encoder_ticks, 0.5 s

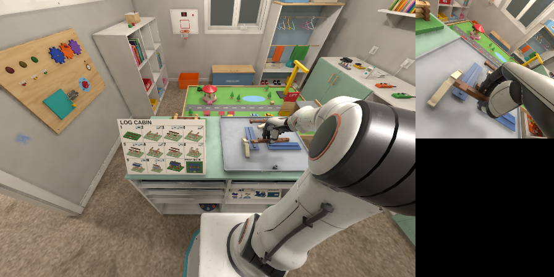R joints 31 3 123 32 32 -72, 548 -191 96, -1 -1 -100, 100 2 -1, 17, tips 21 46 176, 34 84 178, 9 85 177, -14 60 80, -31 59 72. Torso joints 427. Base. Head 0 48. Camera 20 156 692, 67 0 -74, 0 -100 0
2395,2086,3443,2418,2411,1230,17,21,46,176,34,84,178,9,85,177,-14,60,80,-31,59,72,427,0,0,2048,2048,2593

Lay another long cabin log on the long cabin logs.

2214,2109,3397,2249,2336,1576,3,23,60,172,33,75,175,8,78,175,-15,60,79,-31,59,72,427,0,0,2048,2047,2593
